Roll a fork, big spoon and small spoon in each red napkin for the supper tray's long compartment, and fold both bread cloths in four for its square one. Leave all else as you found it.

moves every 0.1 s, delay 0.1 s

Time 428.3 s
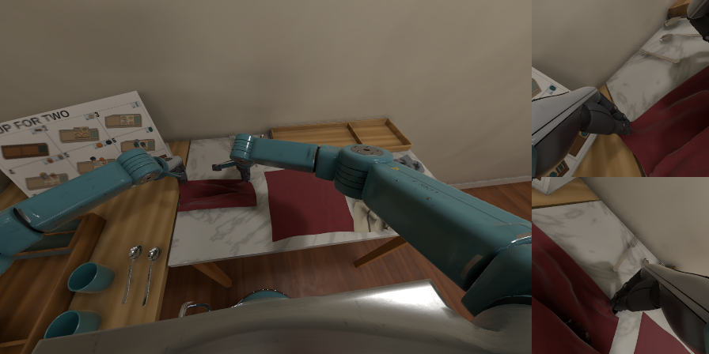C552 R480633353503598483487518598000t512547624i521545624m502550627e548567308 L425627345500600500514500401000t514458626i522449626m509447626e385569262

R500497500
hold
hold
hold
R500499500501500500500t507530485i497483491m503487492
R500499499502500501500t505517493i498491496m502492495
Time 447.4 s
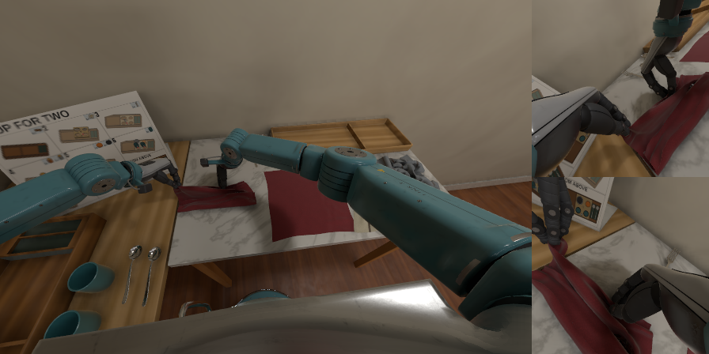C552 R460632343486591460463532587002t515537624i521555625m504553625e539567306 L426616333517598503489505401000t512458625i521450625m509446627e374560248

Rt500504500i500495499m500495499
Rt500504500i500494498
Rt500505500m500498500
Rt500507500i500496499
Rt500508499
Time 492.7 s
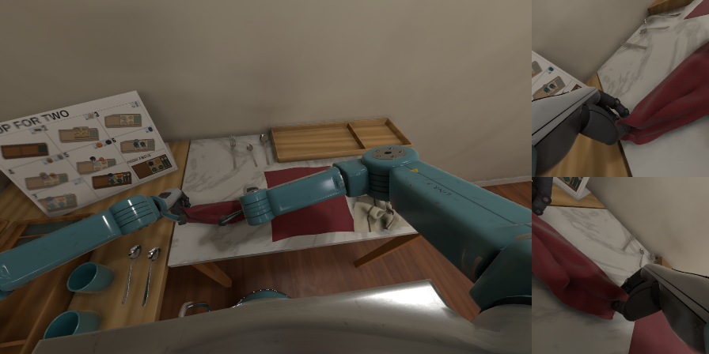C552 R488635323500600500486500599000t514544622i520556625m504553623e563569308 L430635318500600501513501401000t517458622i529447624m505444624e379574244

Li494518491
Lt504472485i495519491m500512495
Li496520490
hold
hold
Li498521490
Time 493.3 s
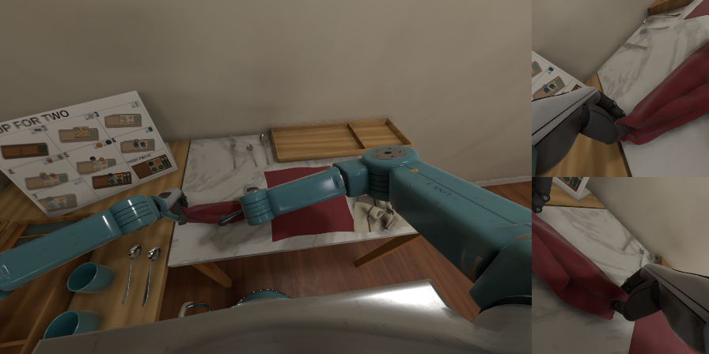C552 R488635323500600500486500599000t514544622i520556625m504553623e563569308 L430635318500600501513501401000t515457623i522443625m505445625e379574244

R500499500 L500499500
R499498500 L500498499
R499496501 L500496499
R499495500 L501495500
R500494500 L501494500
R500494501 L501494500
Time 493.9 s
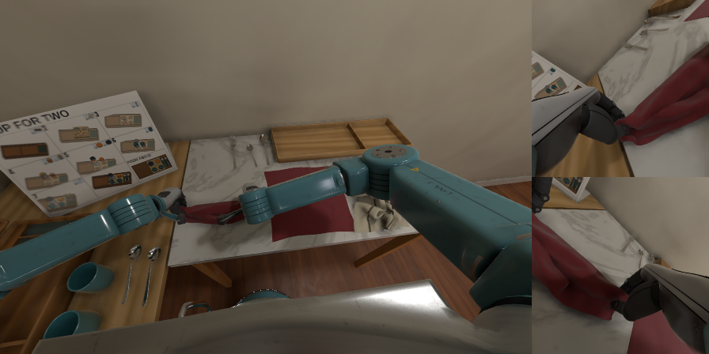C552 R488633322500600500486500599000t514544622i520556625m504553623e563568308 L430633318500600501513501401000t515458623i520443625m505446625e379573244

R500494501 L500494499
R499494500 L500494499
R499493500 L501493499
R499492500 L501492499
R500491501 L500491499
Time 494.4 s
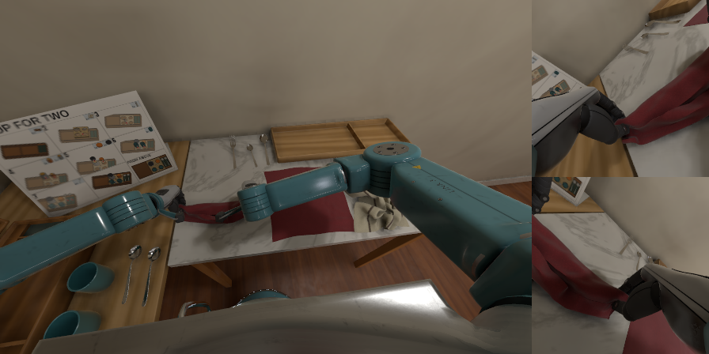C552 R488629323500600500486500599000t514544622i520556625m504553623e563567309 L430630318500600501513501401000t515458623i520443625m505446625e379572244

R500491501e499492503 L500491499
R500491501 L500491499
R499492500 L500492499
R500493500 L501493499
R500495500 L501495500
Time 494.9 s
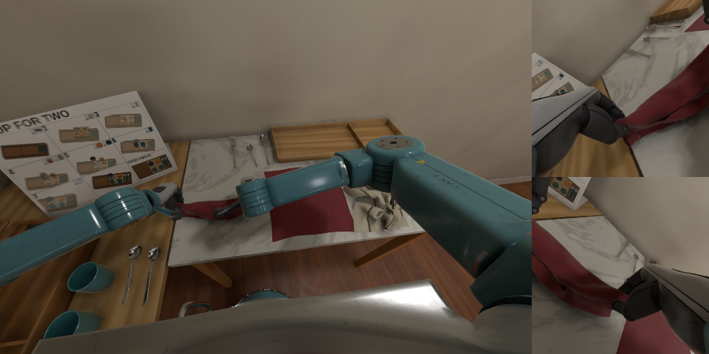C552 R487625323500600500486500599000t514544622i520556625m504553623e563564310 L431625317500600501513501401000t515458623i520443625m505446625e378571245

R500497501 L500497500
L500498500
R500499500
hold
hold
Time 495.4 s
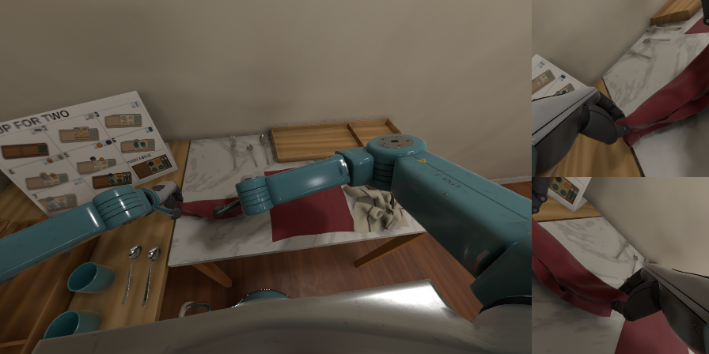C552 R487624323500600500486500599000t514544622i520556625m504553623e563564310 L431624317500600501513501401000t515458623i520443625m505446625e378570245

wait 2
R500499500 L500499500
R500498500 L500498500
R500496500 L500496500
R500494501 L500494499
R500492501 L500493499
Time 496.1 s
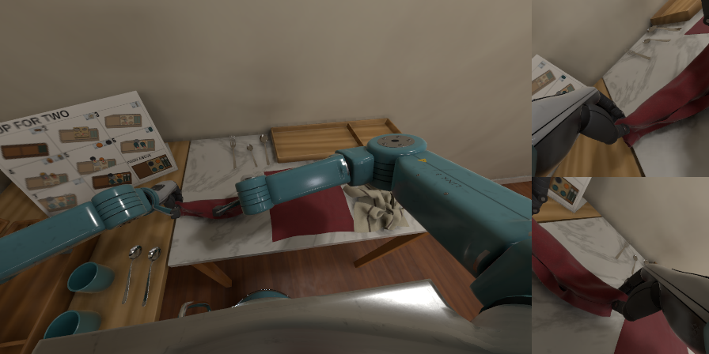C552 R487623323500600500486500599000t514544622i520556625m504553623e563563310 L431623317500600501513501401000t515458623i520443625m505446625e377570245

R501492501 L500492499
R501492501 L500492500
R500492501 L500491500
R500492500 L500491499
R500492500 L500492499
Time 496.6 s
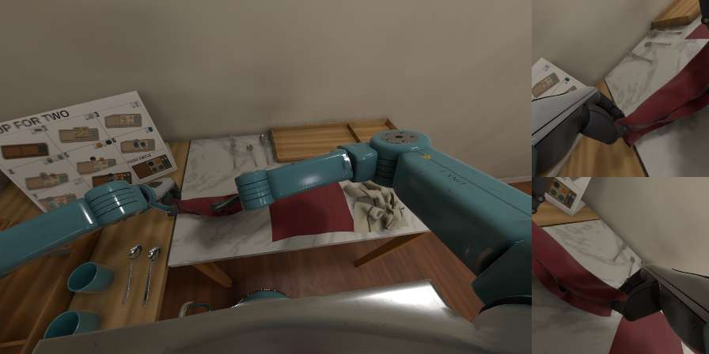C552 R487619324500600500486500599000t514544622i520556625m504553623e563561311 L431619317500600501513501401000t515458623i520443625m505446625e377569245

R501492501 L500493499
R501493501 L500494499
R501495501 L500495500
R500497500 L500497500
hold
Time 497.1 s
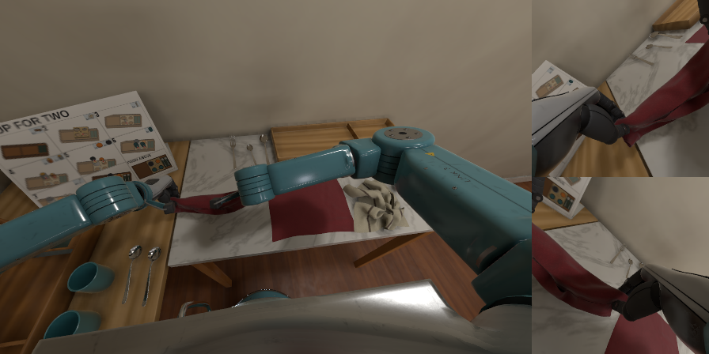C552 R488615324500600500486500599000t514544622i520556625m504553623e564560312 L431616316500600501513501401000t515458623i520443625m505446625e376567245

hold
hold
R501500501 L501500501
R502499503 L502499503
R504499506 L504499506
R505499509 L505499508
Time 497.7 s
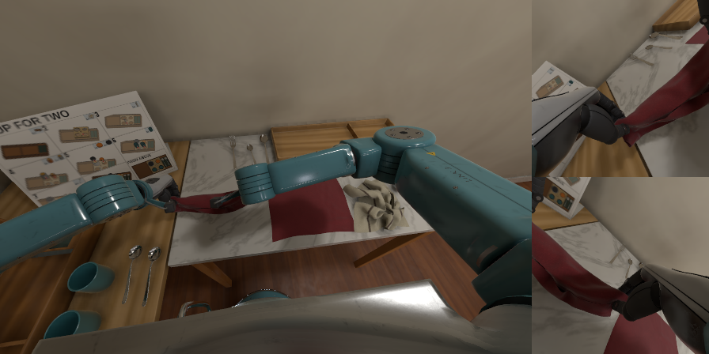C552 R488615325500600500486500599000t514544622i520556625m504553623e564560312 L431615317500600501513501401000t515458623i520443625m505446625e377568246

R507499511 L507499511
R509498514e509493501 L509498514
R511498516e511492501 L510498516
R511498517 L511498517
R511498518 L511498517
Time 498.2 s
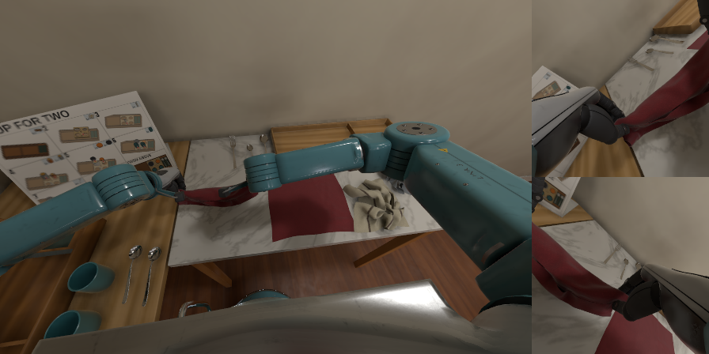C552 R493615332500600500486500599000t514544622i520556625m504553623e570557312 L436615324500600500513500401000t515458623i520443625m505446625e382571254

R511498518 L511498517
R512498518 L511498517e512501518
R511498518 L512497518
R511498518 L512497518
R511497518 L511498517
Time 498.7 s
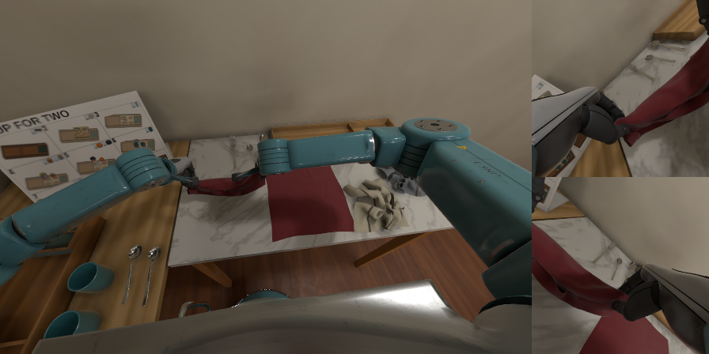C552 R498614341500600500486500599000t514544622i520556625m504553623e574555312 L441613333500600500513500401000t515458623i520443625m505446625e387572262

R512497518 L511498517
R512498518 L511498517
R511498517 L511497518
R511498518e506493500 L511498518
R511498518 L511498517
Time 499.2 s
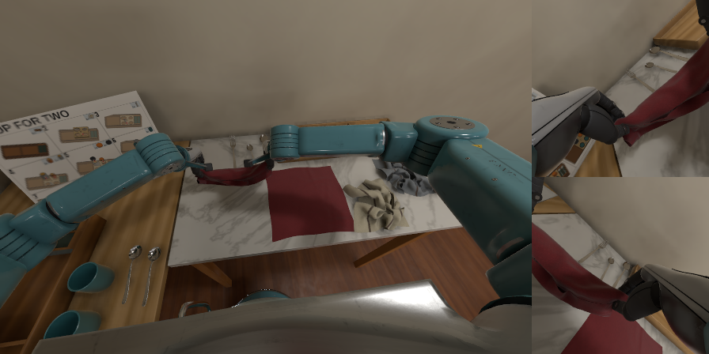C552 R504612351500600500486500599000t514544622i520556625m504553623e579553311 L448612343500600500513500401000t515458623i520443625m505446625e396573271

R512498518 L511498517
R511498516 L510498516
R509498515 L510498515
R508498512 L508498512
R506498510 L506498509
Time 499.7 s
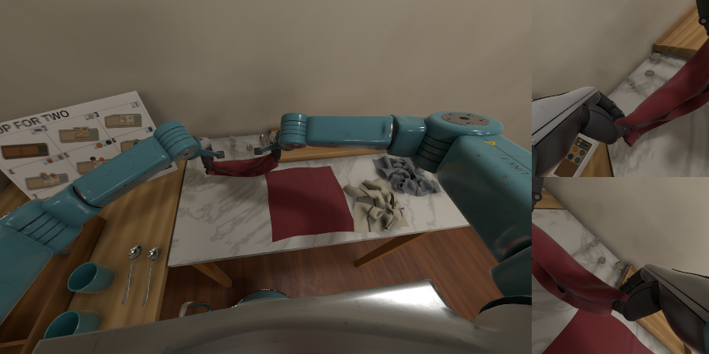C552 R509612359500600500486500599000t514544622i520556625m504553623e582551311 L453612351500600500513500401000t515458623i520443625m505446625e402573277

R504499506 L504499506
R503500504 L502499504
hold
hold
L500500500
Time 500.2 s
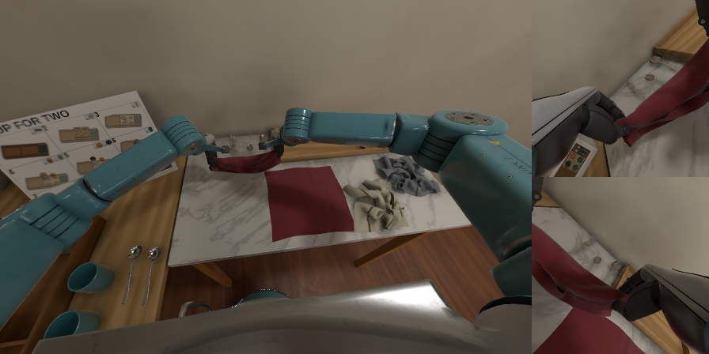C552 R511611362500600500486500599000t514544622i520556625m504553623e583551311 L455611354500600501513500401000t515458623i520443625m505446625e405572279

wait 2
R500499500
hold
B500499500
hold
B501498500
hold
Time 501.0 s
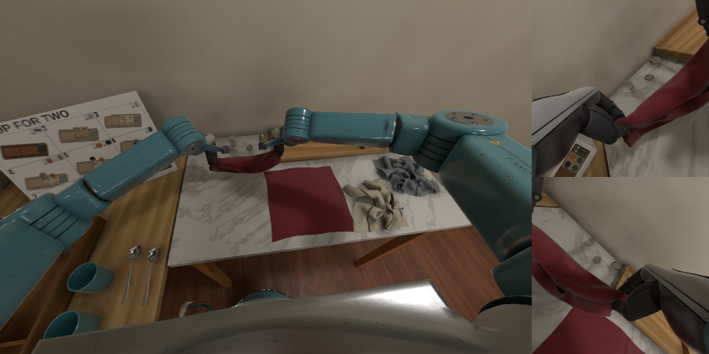C552 R511611363500600500486500599000t514544622i520556625m504553623e583551311 L455611354500600501513501401000t515458623i520443625m505446625e405572279

B501498500
B501497500
B501497500
B501497500
B501497500
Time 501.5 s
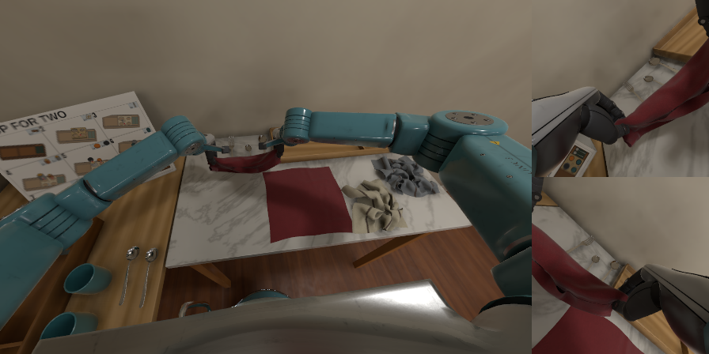C552 R511611362500600500486500599000t514544622i520556625m504553623e582551311 L455611354500600501513501401000t515458623i520443625m505446625e405572279

B501496500
R500500500 B501496500
B501496500
B501495500
B501495500
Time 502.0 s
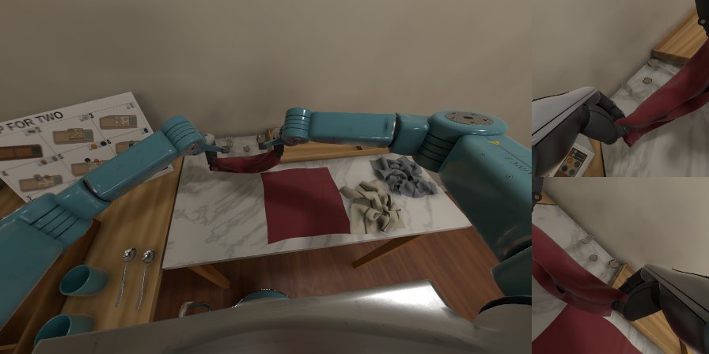C552 R511611363500600500486500599000t514544622i520556625m504553623e582551311 L455611354500600501513501401000t515458623i520443625m505446625e405572279

B502495500
B502495500
B501495500
L500500500 B501495500
B502495500
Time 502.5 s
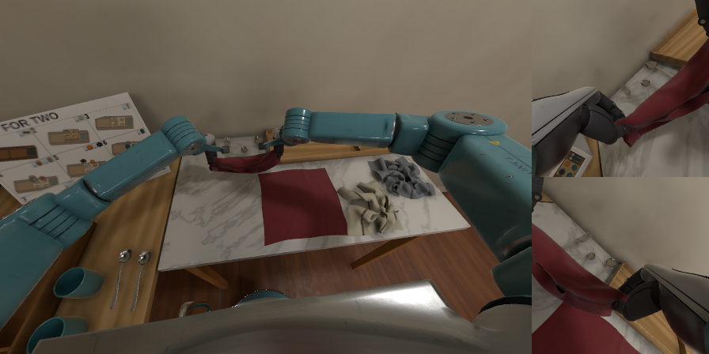C552 R511611362500600500486500599000t514544622i520556625m504553623e582551311 L455611354500600501513501401000t515458623i520443625m505446625e405572279

B502495500
B501495500
B501495500
B502495500
B502495500
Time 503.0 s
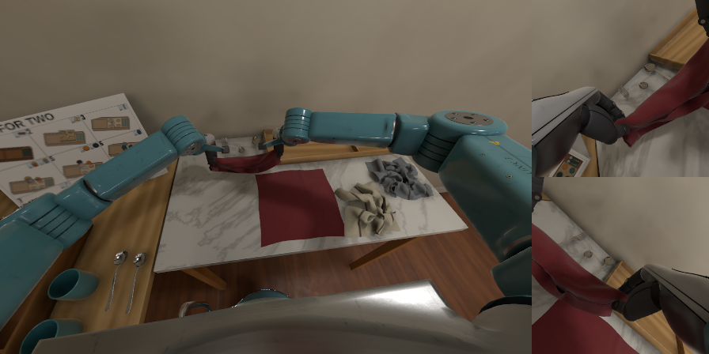C552 R511611363500600500486500599000t514544622i520556625m504553623e582551311 L455611354500600501513501401000t515458623i520443625m505446625e405572279

B501495500
B501496500
B501496500
B502496500
B502496500
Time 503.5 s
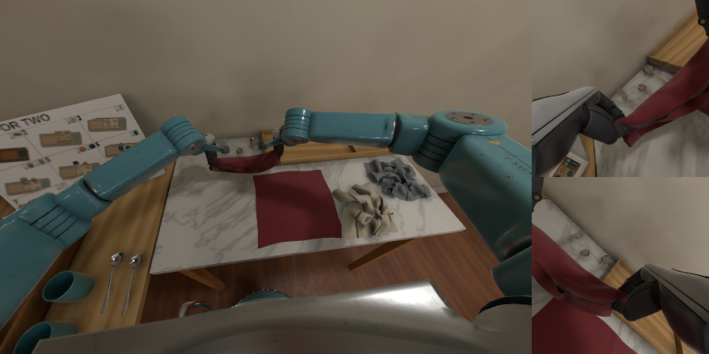C552 R511611363500600500486500599000t514544622i520556625m504553623e582551311 L455611354500600501513501401000t515458623i520443625m505446625e405572279

B501496500
B501496500
B501497500
B501497500
hold
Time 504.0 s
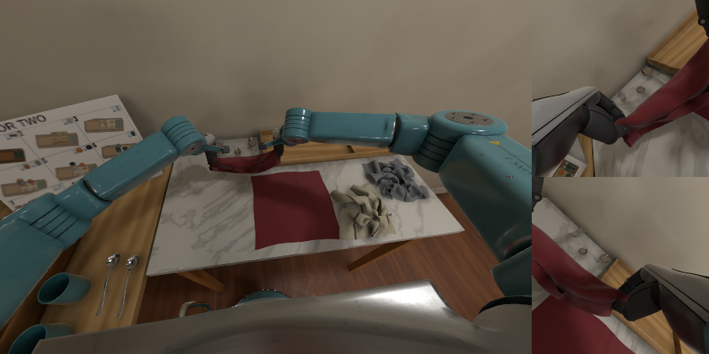C552 R511611362500600500486500599000t514544622i520556625m504553623e582551311 L455611354500600501513501401000t515458623i520443625m505446625e405572279

B500498500
hold
B501498500
hold
hold
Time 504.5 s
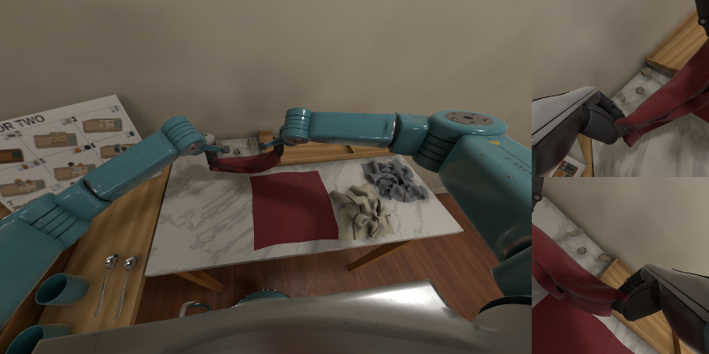C552 R511611363500600500486500599000t514544622i520556625m504553623e582551311 L455611354500600501513501401000t515458623i520443625m505446625e405572279

hold
hold
hold
B500499500
B500498500
hold
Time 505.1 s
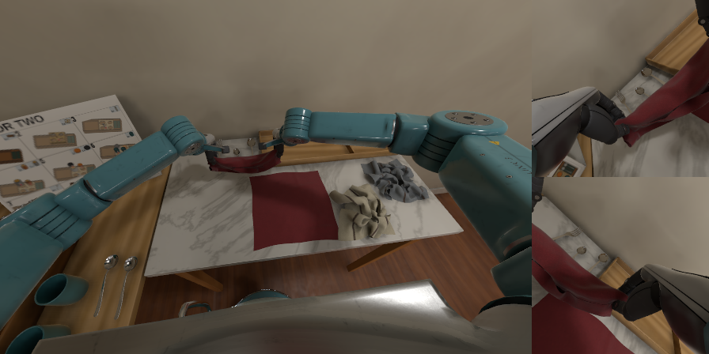C552 R511611362500600500486500599000t514544622i520556625m504553623e583551311 L455611354500600501513501401000t515458623i520443625m505446625e405572279

B501498500
B501497500
B501497500
B501497500
B501497500
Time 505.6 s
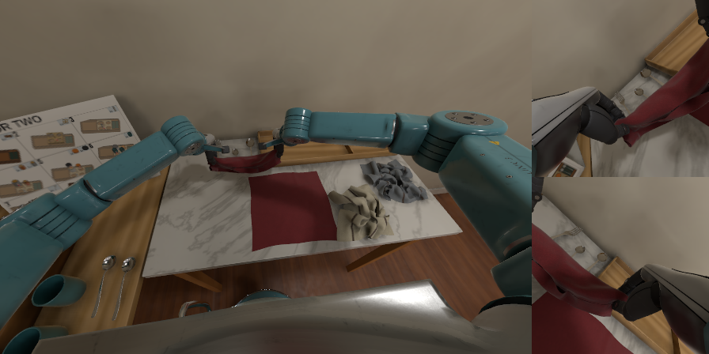C552 R511611362500600500486500599000t514544622i520556625m504553623e582551311 L455611354500600501513501401000t515458623i520443625m505446625e405572279

B501497500
B501496500
B501496500
B501495500
B502495500
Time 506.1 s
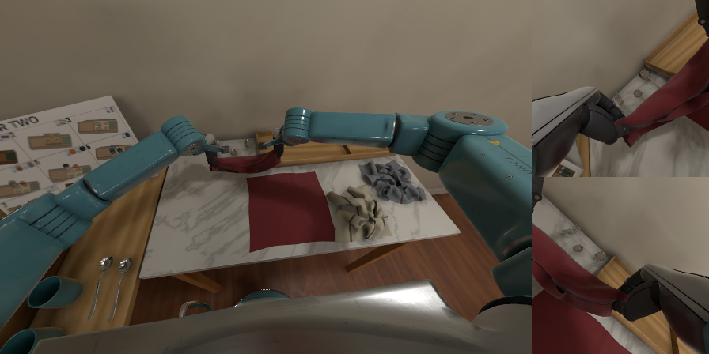C552 R511611362500600500486500599000t514544622i520556625m504553623e582551311 L455611354500600501513501401000t515458623i520443625m505446625e405572279

B502495501
B501496500
B501495500
B502495500
B502495500
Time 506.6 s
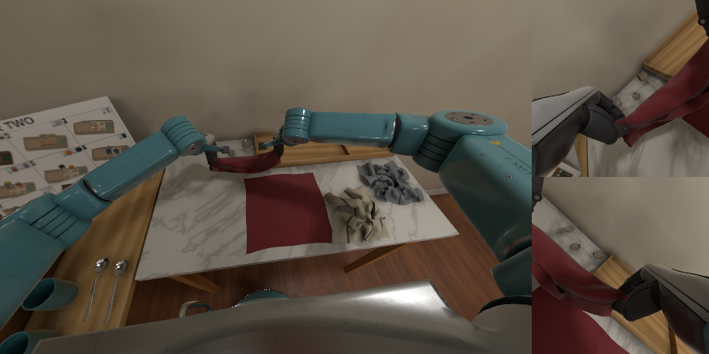C552 R511611363500600500486500599000t514544622i520556625m504553623e583551311 L455611354500600501513501401000t515458623i520443625m505446625e405572279

B501495500
B501495500
B502495500
B502495500
B502495500
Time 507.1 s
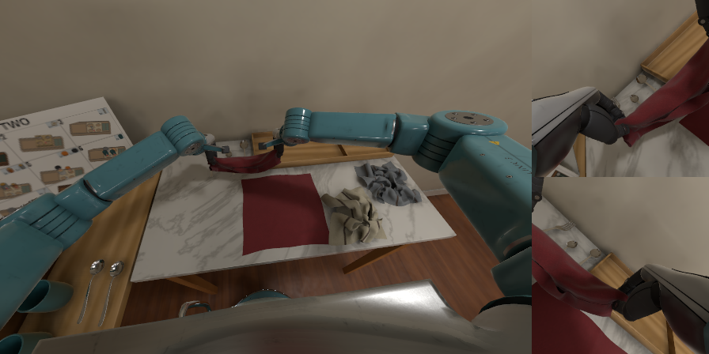C552 R511611363500600500486500599000t514544622i520556625m504553623e582551311 L455611354500600501513501401000t515458623i520443625m505446625e405572279

B501495500
B501495500
B501496500
B501496500
B501496500
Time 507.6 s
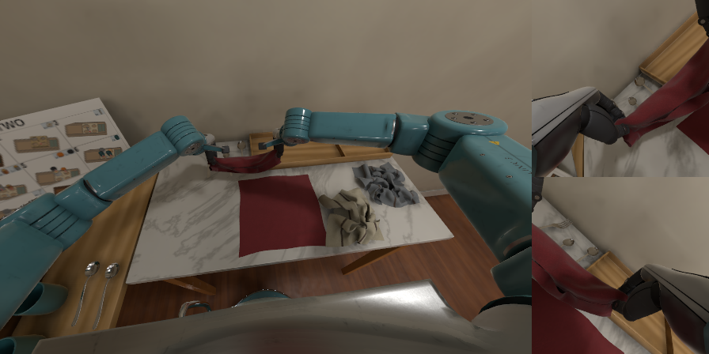C552 R511611363500600500486500599000t514544622i520556625m504553623e582551311 L455611354500600501513501401000t515458623i520443625m505446625e405572279

B502496500
B502496500
B501497500
B500497500
B500497500
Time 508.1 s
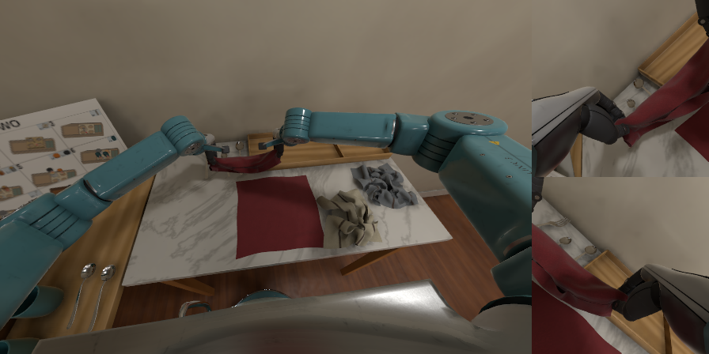C552 R511611362500600500486500599000t514544622i520556625m504553623e582551311 L455611354500600501513500401000t515458623i520443625m505446625e405572279

B501498500
B501498500
hold
hold
B500499500
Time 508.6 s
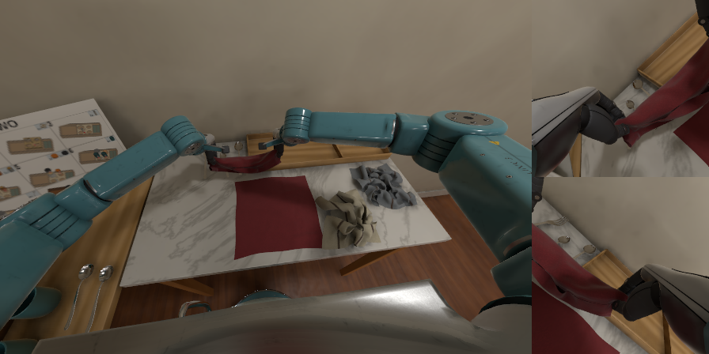C552 R511611362500600500486500599000t514544622i520556625m504553623e582551311 L455611354500600501513500401000t515458623i520443625m505446625e405572279

hold
hold
hold
hold
B501499500
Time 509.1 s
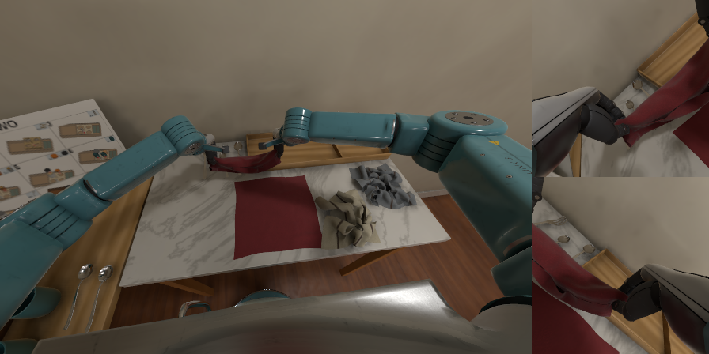C552 R511611362500600500486500599000t514544622i520556625m504553623e582551311 L455611354500600501513501401000t515458623i520443625m505446625e405572279

B501498500
B501498500
B501498500
B501497500
B501497500
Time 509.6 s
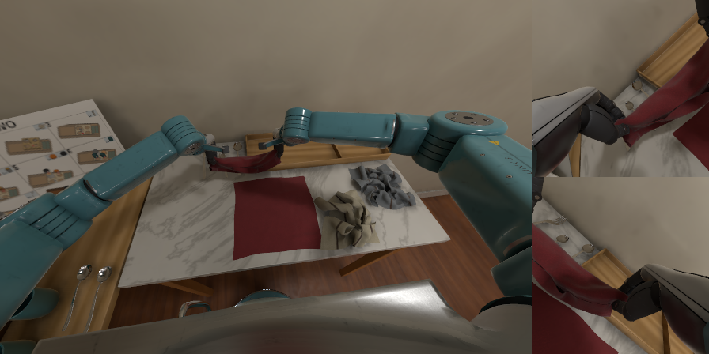C552 R511611363500600500486500599000t514544622i520556625m504553623e582551311 L455611354500600501513501401000t515458623i520443625m505446625e405572279

B501497500
B501497500
B501496500
B501496500
B501496500
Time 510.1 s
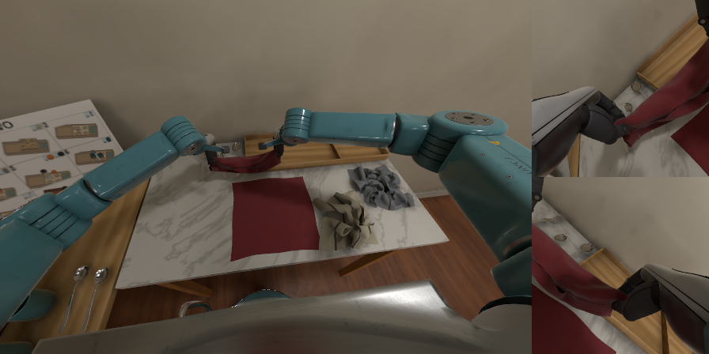C552 R511611363500600500486500599000t514544622i520556625m504553623e583551311 L455611354500600501513501401000t515458623i520443625m505446625e405572279

B501495500
B501495500
B502495500
B502495500
B501495500
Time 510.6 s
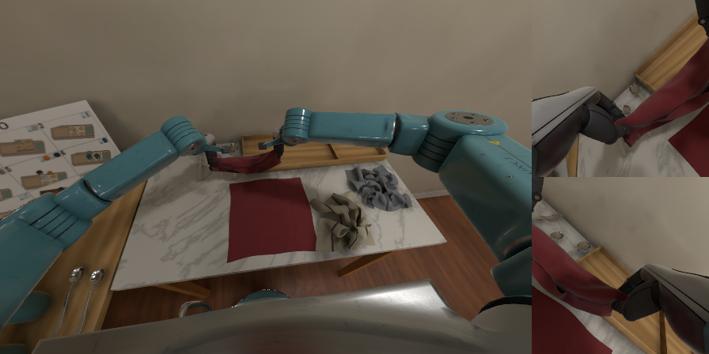C552 R511611363500600500486500599000t514544622i520556625m504553623e583551311 L455611354500600501513501401000t515458623i520443625m505446625e405572279

B501495500
B502495500
B502495500
B501495500
B501495500
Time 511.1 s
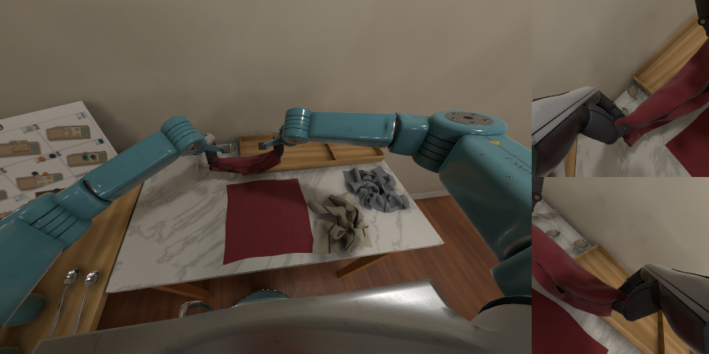C552 R511611362500600500486500599000t514544622i520556625m504553623e582551311 L455611354500600501513501401000t515458623i520443625m505446625e405572279

B502495500
B502495500
B501495500
B501496500
B501496500
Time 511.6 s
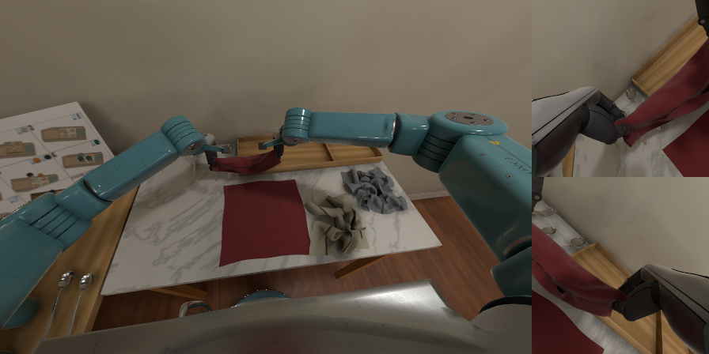C552 R511611362500600500486500599000t514544622i520556625m504553623e582551311 L455611354500600501513500401000t515458623i520443625m505446625e405572279

B502496500
B502496501
B501496500
B501496500
B501497500
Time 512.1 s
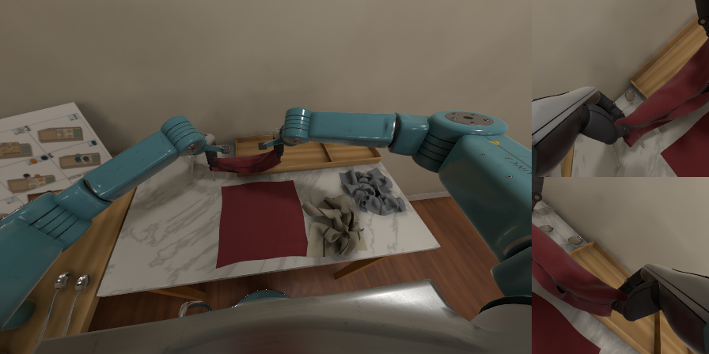C552 R511611362500600500486500599000t514544622i520556625m504553623e583551311 L455611354500600501513501401000t515458623i520443625m505446625e405572279

B501497500
hold
B500498500
hold
B501498500
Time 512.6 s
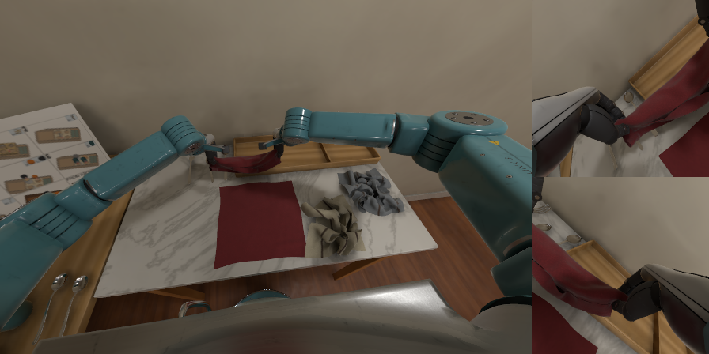C552 R511611362500600500486500599000t514544622i520556625m504553623e582551311 L455611354500600501513501401000t515458623i520443625m505446625e405572279

hold
hold
hold
hold
hold
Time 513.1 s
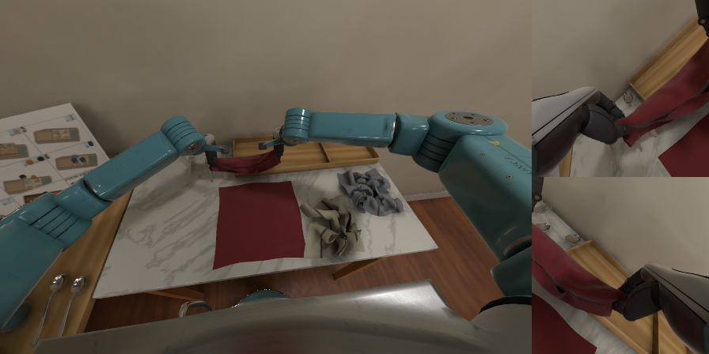C552 R511611363500600500486500599000t514544622i520556625m504553623e582551311 L455611354500600501513501401000t515458623i520443625m505446625e405572279

B500499500
B500498500
hold
B501498500
B501497500
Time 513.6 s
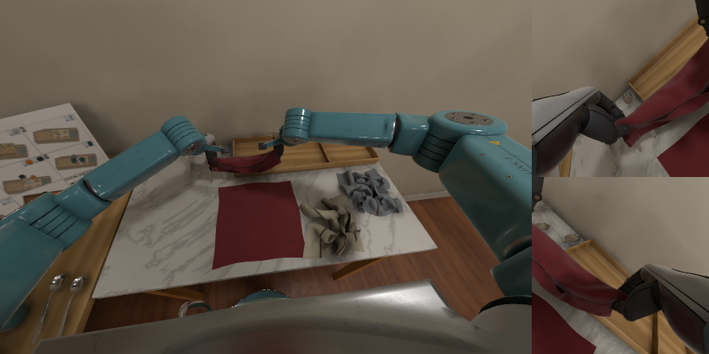C552 R511611363500600500486500599000t514544622i520556625m504553623e582551311 L455611354500600501513501401000t515458623i520443625m505446625e405572279

B501497500
B501497500
B501497500
B501497500
B501496500
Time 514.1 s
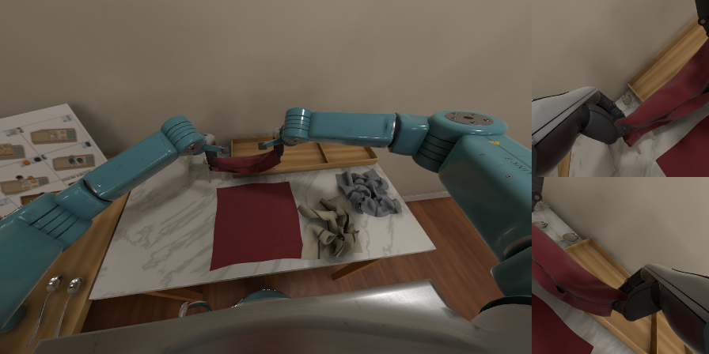C552 R511611362500600500486500599000t514544622i520556625m504553623e582551311 L455611354500600501513501401000t515458623i520443625m505446625e405572279

B501496500
B501495500
B502495500
B502495500
B501496500
